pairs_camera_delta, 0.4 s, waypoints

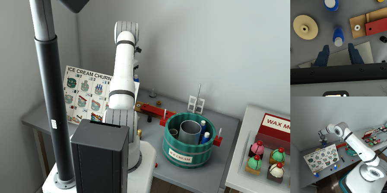R -100 -111 1708, -6 80 59, 81 38 -44, 44. Base. Camera 1852, 6 -80 -59

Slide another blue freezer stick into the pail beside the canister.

position x=-2 y=+34 z=+24 | base forward=+0 left=+0 turn_left=+0.0
